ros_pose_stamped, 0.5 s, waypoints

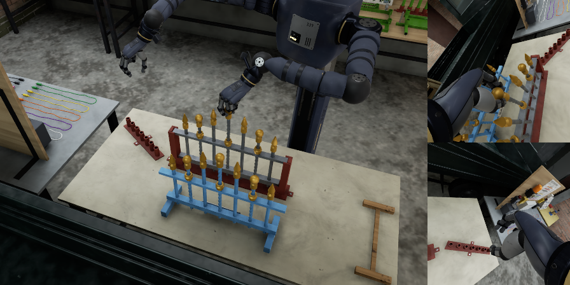R 661 -421 424, 0 0 -100, 90 -43 0, 40, tips 15 19 124, 24 74 125, 6 74 125, -10 41 66, -22 40 59. L 561 -12 381, 5 -2 -100, -90 42 -6, 14, tips 15 -31 125, 24 -60 126, 6 -60 125, -10 -43 56, -22 -42 51. Base. Camera 1344 648 1252, -51 -48 -71, -68 74 -1
right_pose: {position: {x: 0.6610, y: -0.4211, z: 0.4236}, orientation: {x: 0.844, y: 0.536, z: 0.000, w: 0.001}}
right_gripper: {position: 0.0402}
right_thumb: {thumb_x: 0.0149, thumb_y: 0.0192, thumb_z: 0.1242}
right_index: {index_x: 0.0239, index_y: 0.0744, index_z: 0.1250}
right_middle: {middle_x: 0.0061, middle_y: 0.0744, middle_z: 0.1254}
right_ring: {ring_x: -0.0096, ring_y: 0.0406, ring_z: 0.0661}
right_little: {little_x: -0.0217, little_y: 0.0395, little_z: 0.0592}
left_pose: {position: {x: 0.5611, y: -0.0119, z: 0.3814}, orientation: {x: -0.537, y: 0.843, z: -0.024, w: 0.017}}
left_gripper: {position: 0.0140}
left_thumb: {thumb_x: 0.0146, thumb_y: -0.0308, thumb_z: 0.1248}
left_index: {index_x: 0.0244, index_y: -0.0595, index_z: 0.1260}
left_middle: {middle_x: 0.0063, middle_y: -0.0601, middle_z: 0.1252}
left_ring: {ring_x: -0.0098, ring_y: -0.0427, ring_z: 0.0556}
left_little: {little_x: -0.0220, little_y: -0.0418, little_z: 0.0508}
base: {forward: 0.0000, left: 0.0000, turn_left: 0.000}

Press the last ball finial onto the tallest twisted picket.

right_pose: {position: {x: 0.6611, y: -0.4209, z: 0.4236}, orientation: {x: 0.844, y: 0.536, z: 0.000, w: 0.001}}
right_gripper: {position: 0.0401}
right_thumb: {thumb_x: 0.0150, thumb_y: 0.0191, thumb_z: 0.1242}
right_index: {index_x: 0.0239, index_y: 0.0745, index_z: 0.1249}
right_middle: {middle_x: 0.0061, middle_y: 0.0748, middle_z: 0.1254}
right_ring: {ring_x: -0.0096, ring_y: 0.0406, ring_z: 0.0662}
right_little: {little_x: -0.0216, little_y: 0.0395, little_z: 0.0593}
left_pose: {position: {x: 0.5612, y: -0.0110, z: 0.3611}, orientation: {x: -0.537, y: 0.843, z: -0.024, w: 0.017}}
left_gripper: {position: 0.0001}
left_thumb: {thumb_x: 0.0172, thumb_y: -0.0476, thumb_z: 0.1199}
left_index: {index_x: 0.0219, index_y: -0.0496, index_z: 0.1224}
left_middle: {middle_x: 0.0059, middle_y: -0.0542, middle_z: 0.1232}
left_ring: {ring_x: -0.0099, ring_y: -0.0429, ring_z: 0.0553}
left_little: {little_x: -0.0213, little_y: -0.0410, little_z: 0.0515}
